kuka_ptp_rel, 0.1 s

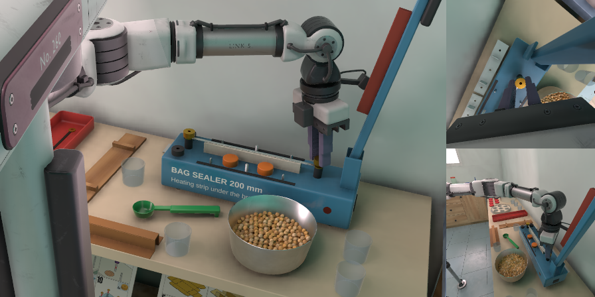R joints 11 90 88 69 -92 -84 -19, 673 -485 115, -3 -14 -99, -88 -47 9, 21. Torso joints 606. Base. Camera -300 -310 710, 85 0 -52, 4 -100 7

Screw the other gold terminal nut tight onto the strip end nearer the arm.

PTP_REL {A1 0.04, A2 -0.98, A3 -0.13, A4 0.08, A5 1.11, A6 0.13, A7 11.56}
GRIP(9.6)
SET_torso({t1 8.3})
